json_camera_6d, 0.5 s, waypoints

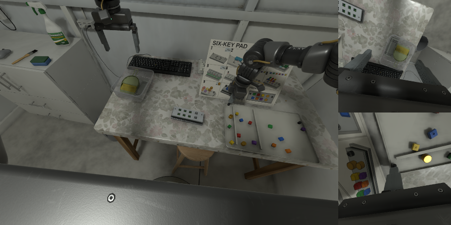R 342 -65 718, 0 56 83, -20 81 -55, 0. L -181 -249 502, 0 56 83, -100 -8 5, 110. Base. Camera 602, 0 -56 -83
{"right": {"position": [0.342, -0.065, 0.718], "rotation": [0.979, 0.166, -0.114, -0.202, 0.809, -0.553], "gripper": 0.000}, "left": {"position": [-0.181, -0.249, 0.502], "rotation": [-0.098, 0.825, -0.556, -0.995, -0.081, 0.055], "gripper": 0.110}, "base": [0.000, 0.000, 0.000]}

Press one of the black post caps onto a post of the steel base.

{"right": {"position": [0.342, -0.057, 0.731], "rotation": [0.979, 0.167, -0.115, -0.203, 0.808, -0.553], "gripper": 0.000}, "left": {"position": [-0.181, -0.249, 0.502], "rotation": [-0.098, 0.825, -0.556, -0.995, -0.081, 0.055], "gripper": 0.110}, "base": [0.000, 0.000, 0.000]}
